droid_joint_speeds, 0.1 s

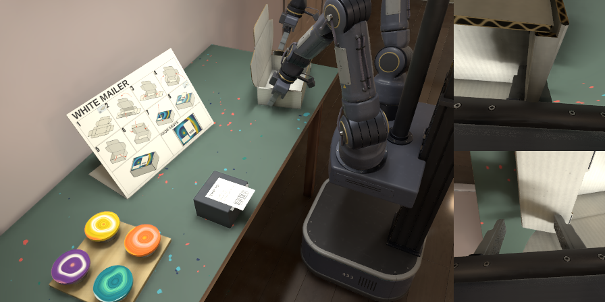R joints 10 15 11 99 -8 52 -13, 490 -211 109, 25 28 -93, -28 94 21, 69. L joints -55 31 -23 119 -47 32 83, 422 51 19, 43 9 -90, -21 98 0, 9. Torso joints 357. Base. Camera -63 1113 872, 41 -61 -68, -87 -48 -9

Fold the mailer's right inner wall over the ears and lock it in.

[-0.64, -0.07, -0.17, 0.59, -0.99, -0.65, 1.19, 0.37, 0.00, 0.00, 0.00, 0.00, 0.00, 0.00, 0.00, 1.00, 0.000, 0.000, 0.000, 0.00]
